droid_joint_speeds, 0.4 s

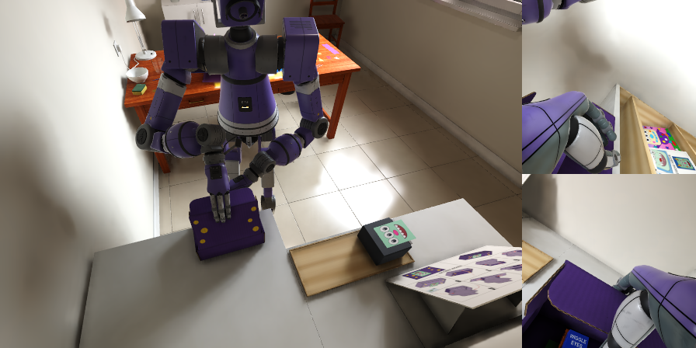R joints 45 31 -52 128 9 -88 52, 434 -53 987, 18 3 -98, 97 16 18, 96, tips 15 -12 123, 21 95 126, 4 106 126, -13 107 121. L joints 10 22 -47 109 18 -26 -30, 328 -72 829, 47 -25 -85, -29 87 -41, 14, tips 15 -32 124, 21 -61 125, 4 -61 125, -12 -60 121. Torso joints 510. Base. Camera 893 65 1644, -67 -1 -75, 0 100 -1

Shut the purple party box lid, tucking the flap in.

[-0.01, 0.09, 0.01, 0.04, 0.17, 0.12, -0.12, 0.00, 0.000, 0.000, 0.000, 0.000, 0.000, 0.000, 0.000, 0.000, 0.000, 0.000, 0.000, 0.000, 0.04, -0.03, 0.02, -0.05, 0.00, -0.01, 0.01, 0.85, 0.000, 0.000, 0.000, 0.000, 0.000, 0.000, 0.000, 0.000, 0.000, -0.002, -0.004, 0.003, 0.000, 0.000, 0.000, 0.000]
